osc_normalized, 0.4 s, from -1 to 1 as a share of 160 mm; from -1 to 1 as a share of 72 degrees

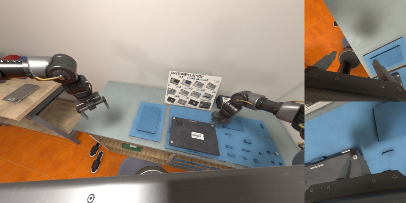R 441 -487 898, 0 0 -100, -36 -93 0, 26. L 455 297 1099, 0 0 -100, 54 -84 0, 110. Base. Camera 117 -4 1593, 63 -3 -78, -5 -100 0

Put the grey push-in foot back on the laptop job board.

[-0.001, 0.001, 0.007, 0.000, 0.002, 0.059, 0.54, 0.000, 0.000, 0.000, 0.000, 0.000, 0.000, -1.00, 0.000, 0.000, 0.000]
